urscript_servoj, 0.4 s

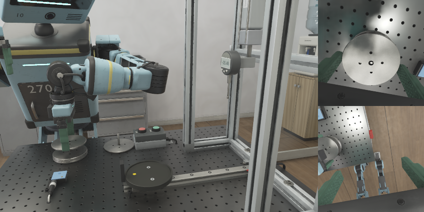R joints 146 29 -87 102 -62 100 -103, 431 -101 1131, 0 0 -100, 0 -100 0, 110. L joints 108 29 -78 110 84 -99 -11, 451 96 910, 0 -1 -100, 100 0 0, 104. Torso joints 391. Camera 1193 234 1225, -94 20 -29, 21 98 -2
servoj([2.5552, 0.5027, -1.5176, 1.7812, -1.0791, 1.7539, -1.8041]) # right
rq_move(0) # right
servoj([1.8773, 0.5144, -1.3683, 1.9270, 1.4615, -1.7248, -0.1849]) # left
rq_move(14) # left
set_torso([0.391])

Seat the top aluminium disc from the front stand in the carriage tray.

servoj([2.5555, 0.5001, -1.5177, 1.7789, -1.0791, 1.7544, -1.8038]) # right
servoj([2.0153, 0.5648, -1.3705, 1.8707, 1.5896, -1.7453, -0.2696]) # left
rq_move(37) # left
